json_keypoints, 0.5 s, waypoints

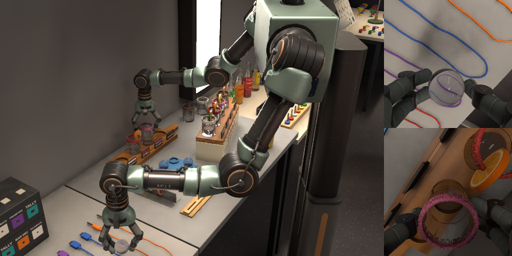R 542 -410 89, 0 1 -100, 99 17 0, 52, tips 0 -35 145, 12 33 147, -12 34 146. L 517 316 111, 0 1 -100, -100 -1 0, 35, tips 0 26 145, 12 -26 147, -12 -26 146. Base. Camera 293 1176 970, 3 -88 -48, -100 -3 0
{"right": {"points": [542.2, -410.6, 209.2, 506.6, -415.8, 89.2, 577.3, -403.8, 89.1], "thumb": [0.0, -35.2, 145.4], "index": [11.5, 33.4, 146.5], "middle": [-11.5, 33.8, 146.5]}, "left": {"points": [517.8, 314.7, 231.2, 489.8, 316.0, 111.3, 544.8, 316.4, 111.1], "thumb": [0.0, 25.9, 145.4], "index": [11.5, -26.4, 146.7], "middle": [-11.5, -26.1, 146.2]}, "base": [0.0, 0.0, 0.000]}

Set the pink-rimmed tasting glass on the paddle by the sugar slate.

{"right": {"points": [542.1, -410.4, 195.5, 513.5, -414.4, 75.6, 570.0, -404.9, 75.5], "thumb": [0.0, -28.8, 144.4], "index": [11.5, 28.1, 145.5], "middle": [-11.5, 28.5, 145.5]}, "left": {"points": [518.0, 316.4, 231.0, 496.8, 317.0, 111.1, 537.5, 317.3, 110.9], "thumb": [0.0, 20.1, 143.3], "index": [11.5, -20.8, 145.6], "middle": [-11.5, -21.6, 145.3]}, "base": [-0.1, -0.1, 0.000]}
